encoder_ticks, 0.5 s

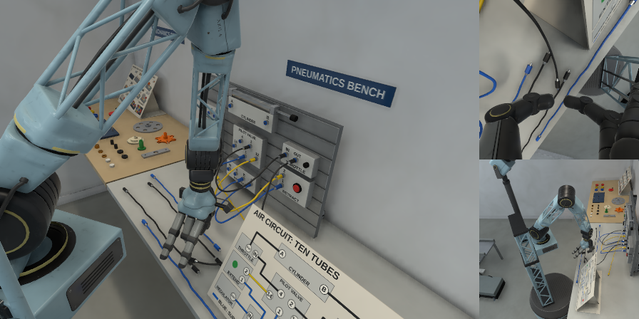R joints 54 37 32 139 -57 22 -145, 416 -169 116, -6 3 -100, -99 11 7, 15, tips 0 -20 158, 30 125 157, 0 18 160, -30 123 159. Torso joints 602. Base. Camera -202 -471 769, 84 25 -49, 31 -95 5
2667,2469,2411,3631,1400,2300,396,15,0,-20,158,30,125,157,0,18,160,-30,123,159,602,0,0,2048

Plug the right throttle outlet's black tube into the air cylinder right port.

2581,2478,2338,3662,1248,2238,491,15,0,-20,158,30,125,157,0,17,160,-30,125,157,602,0,0,2048
